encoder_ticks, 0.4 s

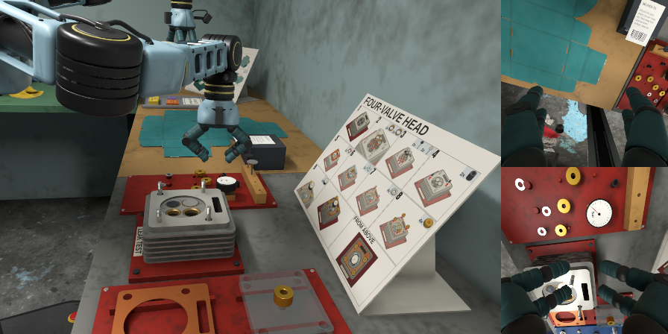R joints 63 62 -68 108 -104 97 -114, 445 -299 927, -4 -8 -100, 92 -39 -1, 33, tips 19 -24 109, 19 25 109, -19 25 110, -19 -24 109. L joints 104 32 -90 84 -79 98 -37, 518 134 1089, 0 0 -100, 0 -100 0, 112, tips 19 66 131, 19 -66 131, -19 -66 131, -19 66 131. Torso joints 715. Base. Camera 155 -934 1213, 47 80 -38, 87 -48 7
2765,2758,1278,3274,866,3149,747,33,19,-24,109,19,25,109,-19,25,110,-19,-24,109,3227,2410,1025,3000,1145,3168,1624,112,19,66,131,19,-66,131,-19,-66,131,-19,66,131,715,0,0,2048

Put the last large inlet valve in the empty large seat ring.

2822,2455,1263,2910,803,3162,989,33,19,-24,109,19,25,109,-19,25,110,-19,-25,109,3227,2411,1026,3002,1146,3168,1624,112,19,66,131,19,-66,131,-19,-66,131,-19,66,131,715,0,0,2048
